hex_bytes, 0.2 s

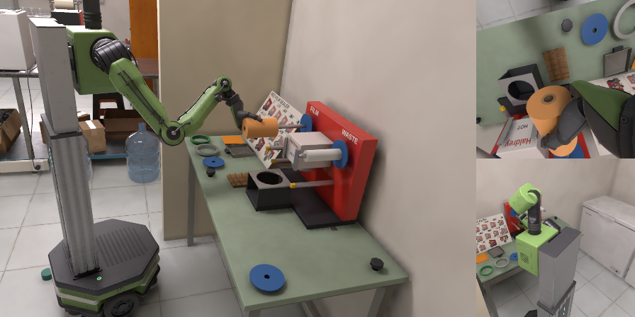R 118 510 1321, 87 22 -45, -7 94 33, 74, tips 16 5 125, 21 95 126, 4 92 126, -12 90 122. Base. Camera 775, 3 44 90, 100 -8 0

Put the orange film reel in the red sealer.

7D87F0834800800800610800800800800800800800800800800800800800800800
